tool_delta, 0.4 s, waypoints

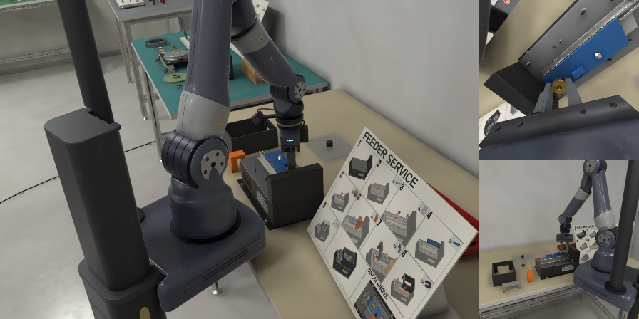R 75 657 1138, 0 100 0, 8 0 100, 27. Base. Camera 1629, -5 48 88, 100 10 0

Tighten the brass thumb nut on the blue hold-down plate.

R500500500500500607473 B500500500
